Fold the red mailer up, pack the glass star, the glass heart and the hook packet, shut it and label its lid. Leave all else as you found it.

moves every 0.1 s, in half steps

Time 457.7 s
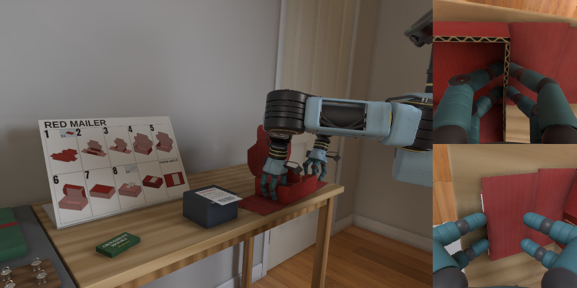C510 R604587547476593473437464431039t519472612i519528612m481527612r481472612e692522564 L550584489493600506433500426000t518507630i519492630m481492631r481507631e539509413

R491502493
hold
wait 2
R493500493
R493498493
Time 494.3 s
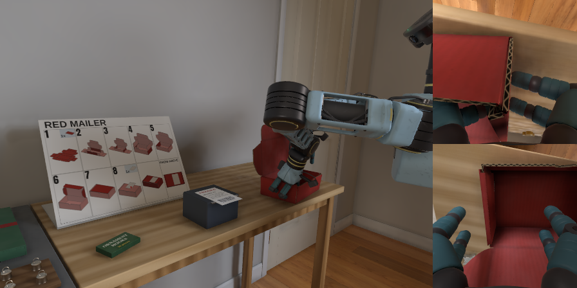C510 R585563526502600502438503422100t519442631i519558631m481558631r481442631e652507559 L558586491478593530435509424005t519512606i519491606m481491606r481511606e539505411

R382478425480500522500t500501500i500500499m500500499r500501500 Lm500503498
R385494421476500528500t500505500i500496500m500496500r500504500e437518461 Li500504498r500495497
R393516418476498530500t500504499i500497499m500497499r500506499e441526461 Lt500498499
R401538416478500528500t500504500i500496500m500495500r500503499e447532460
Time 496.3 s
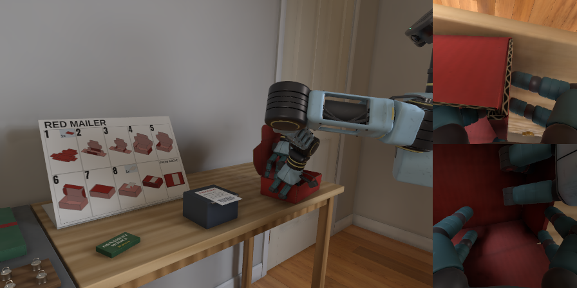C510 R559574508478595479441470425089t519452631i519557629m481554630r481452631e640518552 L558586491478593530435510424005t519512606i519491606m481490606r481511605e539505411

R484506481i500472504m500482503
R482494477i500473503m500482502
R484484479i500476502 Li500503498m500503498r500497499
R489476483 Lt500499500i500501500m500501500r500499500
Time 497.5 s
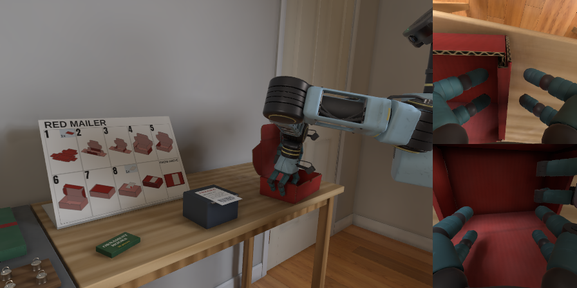C510 R572561520483598488439480423079t519452631i519547631m481547631r481452631e648510557 L558581488490599506438498422038t519528614i519474613m481474612r481526612e540502415

R608504576500500498500 L501490488467498483500t500505502i500494502m500494502r500506503
R608504576496500498500 L499498492t500513512i500483517m500483517r500517517
R607506578492500501500 L500502494490500495500t500525514i500476515m500476515r500524515
R597506586488498501500 L500508496t500530513i500471514m500471514r500529513
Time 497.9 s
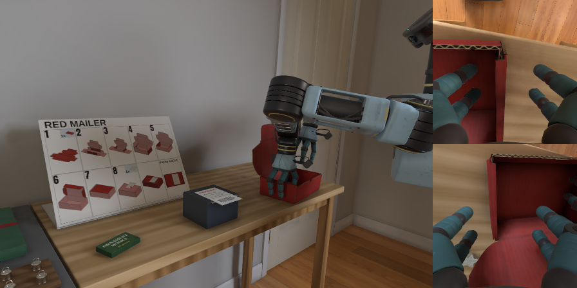C510 R589562533482597486440478423080t519452631i519548631m481548631r481452631e668511564 L558581487496600495438493422078t519549628i519454628m481454628r481546628e541501419

R584506596488498503500 L500514498i500478506
R565506607486500503500 L500522498i500486501m500487502r500514501
R547506617486500503500e566506499 L500528498t500504500i500492500m500492500r500507500
R526502622486500503500e536500499 L500530498r500504500
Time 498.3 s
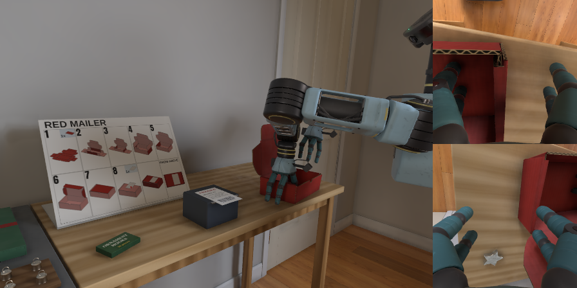C510 R599563550480596478441470425080t519452631i519548631m481548631r481452631e685514565 L558584486496600495438493422112t518566631i519435631m481436631r481565631e541503420

R504496622488500503500 L500526498i500498500
R471490615492500503500 L502524498
R452488598
R455490564
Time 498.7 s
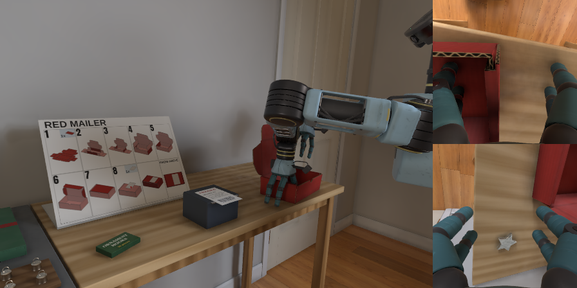C510 R595561568479594473441466427080t519452631i519548631m481548631r481452631e682513565 L558585486498600498438497422112t518566631i519432631m481433631r481566631e540504418

hold
Li500502501
Lm500501501
Li500503501
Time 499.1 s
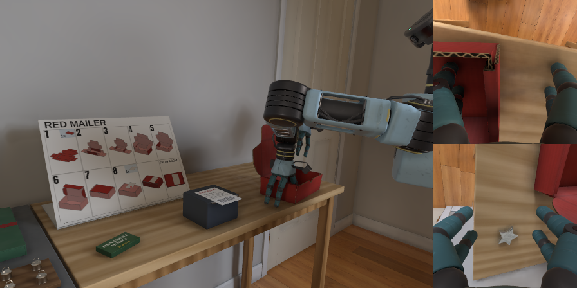C510 R593560570479594473441466427080t519452631i519548631m481548631r481452631e678513565 L558585486498600499437498422112t518566631i519433631m481433631r481566631e540504418

Lm500502501
Li500503501
R500500502 Li500503501m500502500
R498502504
hold
Li500503502
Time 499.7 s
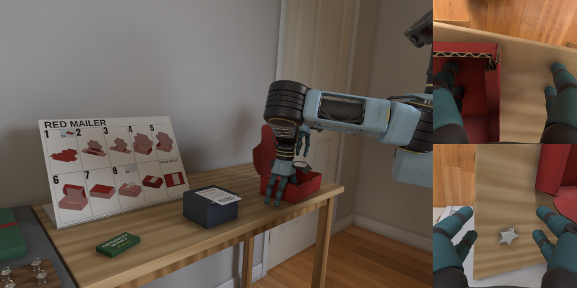C510 R593561570479594474441466427080t519452631i519548631m481548631r481452631e678513565 L558585487498600499437498422112t518566631i519433630m481434630r481566631e540504418

hold
Li500504502m500502501
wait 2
R495500486500502500500 Lm500502502
R485500465500504500500
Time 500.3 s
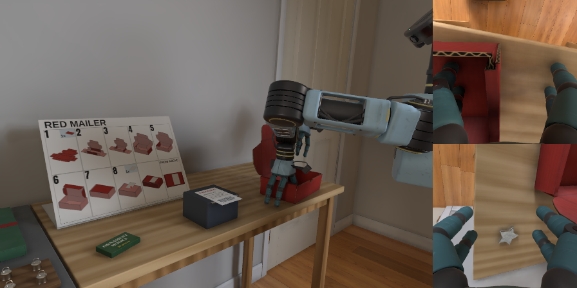C510 R592561570479594474441466427080t519452631i519548631m481548631r481452631e678513565 L558585487499600498437498422112t518566631i519433631m481434631r481566631e540504418

R476500448 Li500504502
R475500442
R496500444
R528500446 Li500505502
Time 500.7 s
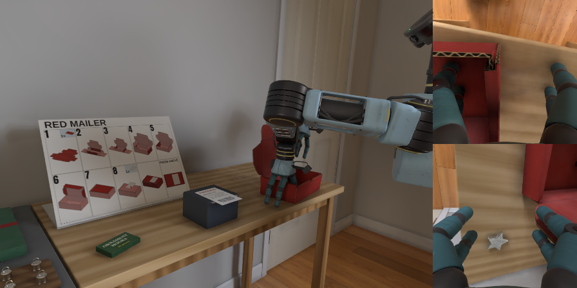C510 R589561560479594474440467427080t519452631i519548631m481548631r481452631e676514565 L558585486498600499437498422112t518566631i519433631m481433631r481566631e540504418

R550500444
R557500439498500500500e560492501
R545500438e546492496
R527498442 L500518498
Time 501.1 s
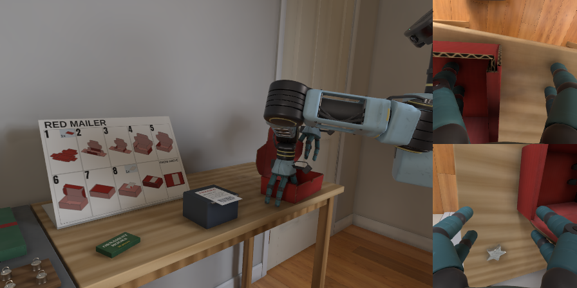C510 R598561551478594475439466428080t519452631i519548631m481546631r481452631e685513565 L559585487498600499437498422112t518566631i519434631m481433631r481566631e540504418

R504500446502498502500m500503500 Lm500503501
R484500449506498506500m500504500
R464500455513498509500 Lm500504501
R449500462517498513500m500505499 Li500506502
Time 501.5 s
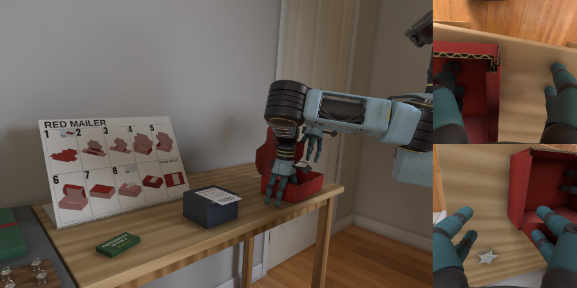C510 R595561543475594479441468426080t519452631i519548631m481545631r481452631e685513565 L559585487499600498437498423112t518566631i519433631m481433631r481566631e540504418

R439502471519500515500m500506499
R434502477521500514500 Lm500504501
R435502487521500514500m500507499
R438500497519500513500m500507499
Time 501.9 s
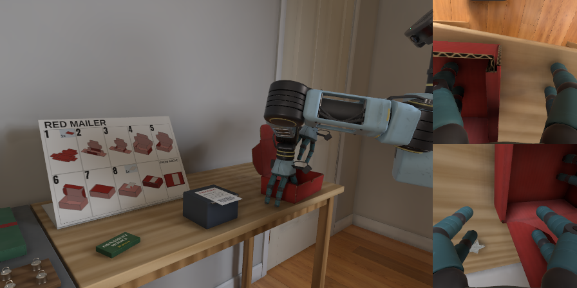C510 R585561540468594489443472423080t519452631i519548631m481547631r481452631e677513565 L558585487499600498437498423112t518566631i519433630m481433630r481566631e540504418

R446500506513500509500 Lm500505502
R455500512m500505500 Li500507503
R469500511502502504500
Rm500502500 Lm500506503
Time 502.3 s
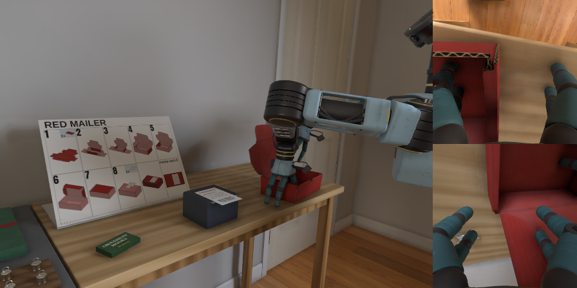C510 R578561542465593493444473422080t519452631i519548631m481551631r481452631e671513565 L558585487499600498437498422112t518566631i519432630m481433630r481566631e540504418

R511498489502502496500m500501500 Li500508504
R546492468505504486500e506482502 Li500509504e503502518
R572488450506504475500m500500501 Lm500507503
R586488443508506469500t500497500i500503500m500502500r500497500 Li500510504
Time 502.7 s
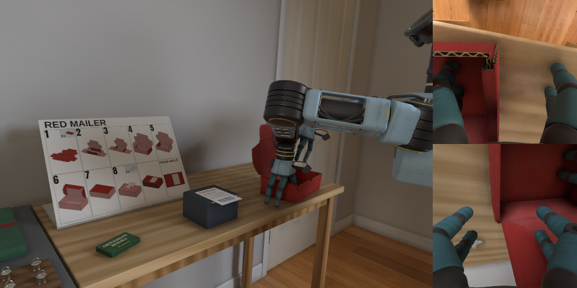C510 R585560537472596496441479422080t519452631i519548631m481551631r481452631e672511565 L558585487498600499438498422112t518566631i519432631m481433631r481566631e540504418

R579500454507504467500t500490500i500510500m500510500r500490500
R564518471509504463500t500495500i500503500m500502500r500497500
R543538487509502461500t500488500i500513500m500511500r500487500 Li500511503m500507503
R524552496511502459500t500490500i500513500m500510500r500488500 Lm500508503
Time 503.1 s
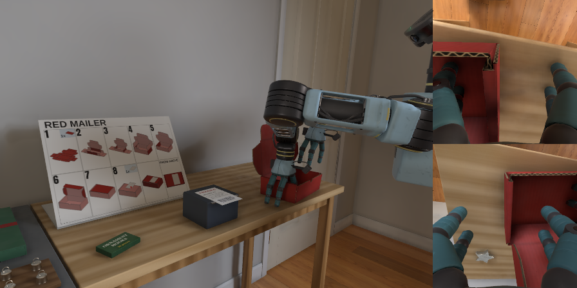C510 R595562532488599501437493423094t519444631i519554631m481557631r481446631e670509565 L558585487498600499438498422112t518566631i519432631m481433631r481566631e540504418

R510568497509502465500t500490500
R504582498506502475500e455520490
R502588498 Li500511504
R502584500
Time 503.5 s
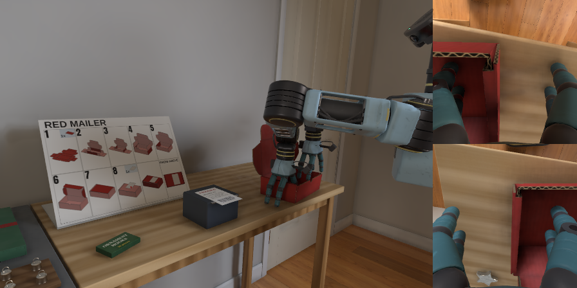C510 R596576532505600505436506424112t519434631i519566631m481566631r481434631e662512563 L558585487498600499438498422112t518566631i519433630m481433631r481566631e540504418

R500570500
R500554500 Lm500508503
R500540500502500500500 Li500512504
R500530500
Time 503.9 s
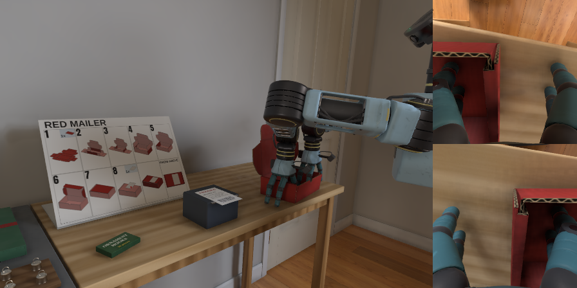C510 R596584532504600505436506423112t519434631i519567631m481567631r481434631e661516563 L558585487498600499438498422112t518566631i519433631m481433631r481566631e540504418

R500524500i500499500
Rm500499500
hold
Rm500498501
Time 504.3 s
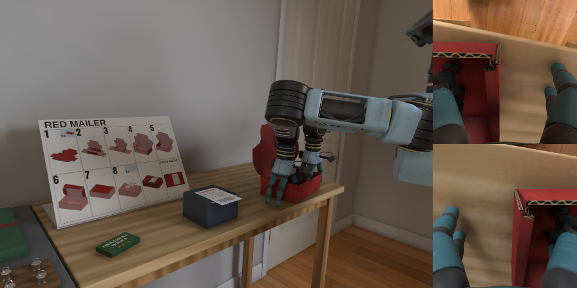C510 R597585532502600503436503423112t519434631i519568630m481567630r481434631e663517563 L559585487498600499438498422112t518566631i519434631m481434631r481566631e540504419

R500518498506500494500i500497501m500497501
hold
Ri500497502 L500506496i500512504
Ri500497502m500497502 L500472496
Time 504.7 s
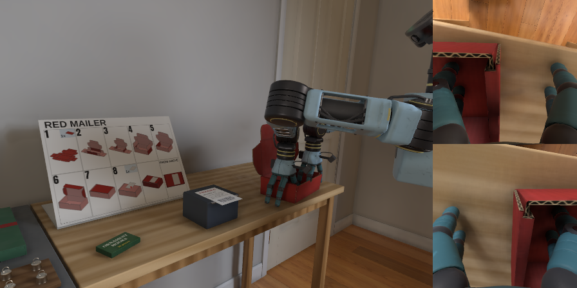C510 R596585532501600502436502423112t519434631i519567630m481567630r481434631e663517563 L559585487498600499438498422112t518566631i519434631m481434631r481566631e540504418

L500434498490504505500m500508502
Ri500496502 L496398502498504500500e505454486
L484386497504504496500t500495500i500499499m500501499r500496500e503452468
Ri500496502m500497502 L450402480t500492503i500504501m500506502r500488504
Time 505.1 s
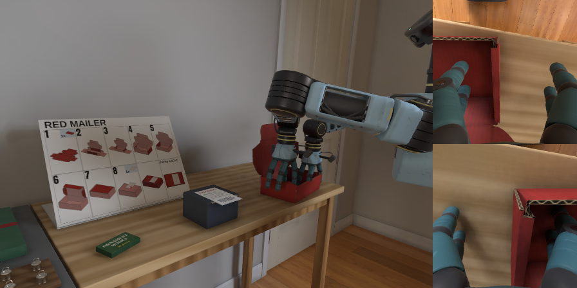C510 R596585532501600502436502423112t519434631i519567631m481567631r481434631e664517563 L557569487498600498436497423104t518564632i519444634m481441633r481564631e541498417

L417430463506502496500t500496500i500496497m500500498r500495500
Ri500495502m500496502 L394462448513500489500t500497499i500497497r500497499
L383484445524500480500t500493498i500503497m500504497r500494498
Rm500496501 L380496451532500471500t500499500i500501500m500501500r500498500
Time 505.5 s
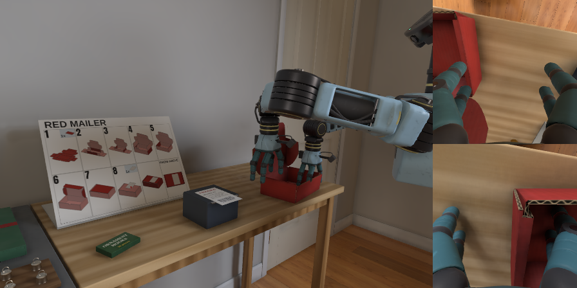C510 R596585532501600502436502423112t519434631i519566631m481566631r481434631e664517563 L541563479506600507436509423096t518557631i519444632m481444632r481557632e540499402

L377496470536500471500t500500499i500499499m500499499r500500499e502534424
L380492502532500473500t500496500i500503500m500504500r500497500
R502518500 L396488532526498480500t500490499i500508499m500503499r500492499
L448490552517498487500t500495500i500504500m500504500r500496500
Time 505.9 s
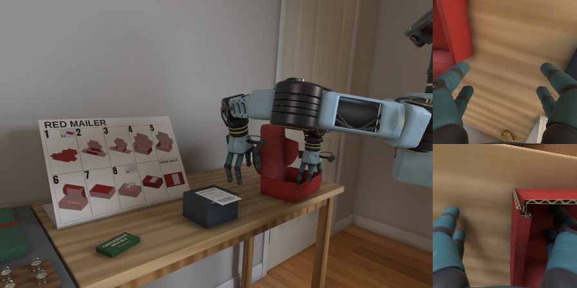C510 R596584532501600502436502423112t519434631i519566631m481566631r481434631e664517563 L523561480521595524439532427087t518551631i519448632m481447631r481552631e540504395

L501494558t500495500i500503500m500504500r500496500
L538498553i500501500m500502500r500498500
L551500534t500489501i500515501m500515501r500484501
L558500501t500499500i500500499m500501500r500499500e503490484
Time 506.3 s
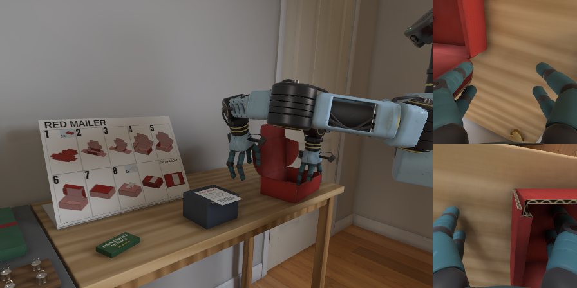C510 R596585532501600502436502423112t519434631i519566631m481566631r481434631e664517563 L528561488522594526440534427074t518545632i519455632m481454632r481545632e539505401

L562500471t500491500i500513500m500514500r500487500
L569500456t500504499i500496499m500496499r500505499
L569500458m500496499
L564500475m500492499
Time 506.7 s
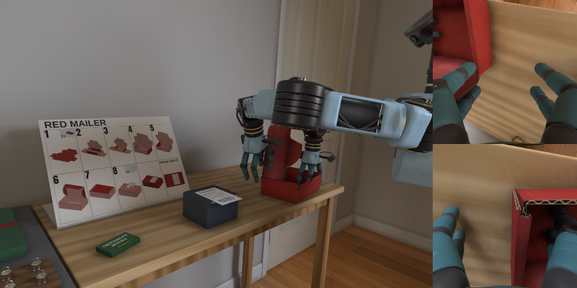C510 R596585532501600502437502423112t519434631i519566631m481566631r481434631e664517563 L538561482521594527441534427076t519547631i519454631m481457632r481546631e540503393

L558500493500502500500m500492499
L551500516502502506500m500492499r500501500
L543502533505502512500m500492499
L534500549507502517500e497484534
